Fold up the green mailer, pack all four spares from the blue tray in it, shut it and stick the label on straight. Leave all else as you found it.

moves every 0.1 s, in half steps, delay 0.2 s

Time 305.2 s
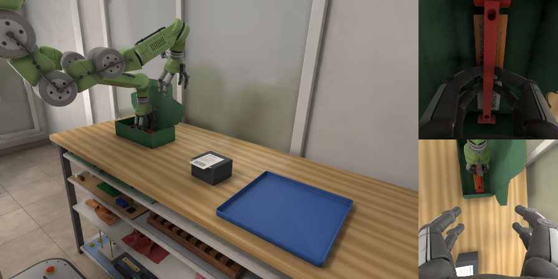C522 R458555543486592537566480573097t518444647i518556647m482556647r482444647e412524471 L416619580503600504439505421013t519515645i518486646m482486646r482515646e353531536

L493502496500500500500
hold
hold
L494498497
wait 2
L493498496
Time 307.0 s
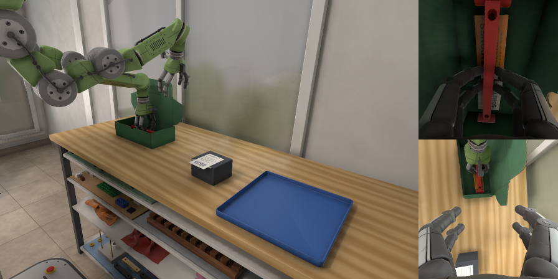C522 R458556543486592537566481573097t518444647i518556647m482556647r482444647e412524471 L416619580503600504439505421017t519517646i518484647m482484647r482517647e354531536

Lt500508501i500492500m500492500r500508500
Lt500510501i500492501
Lt500510501
hold
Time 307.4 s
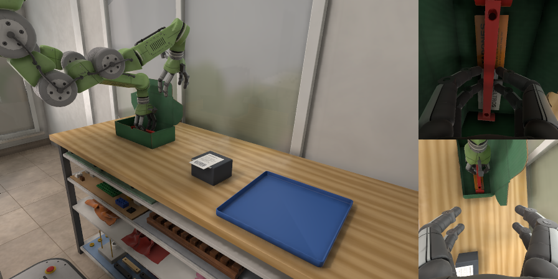C522 R458555543486592537566481573097t518444647i518556647m482556647r482444647e412524471 L416619580503600504439505421026t519522646i518480646m482479646r482521646e354531536

Lt500505500
Lt500498500
L494480497e490530496
L493452496t500496500e482554487
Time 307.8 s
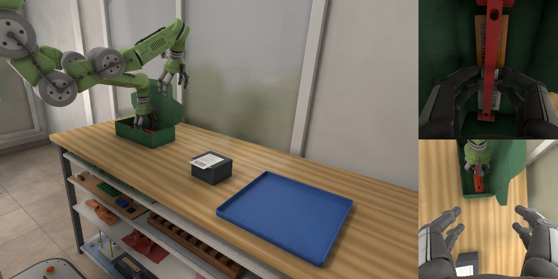C522 R458556543486592537566481573097t518444647i518556647m482556647r482444647e412524471 L416619580503600504439505421038t519530646i518476647m482475647r482525647e354531536

L490428496t500497500
L483410500500500497500
L473402510499500496500
L456408524497500492500
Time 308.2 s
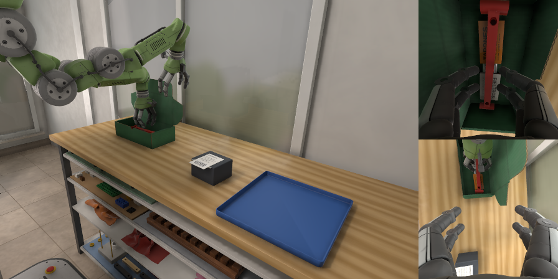C522 R458555543486592537566481573097t518444647i518556647m482556647r482444647e412523471 L415606581504600504439506421034t519525646i518476647m482475647r482525647e349542533

L442418535496500487500
L431426544494498486500
L426430548494498486500
L425432549496498484500
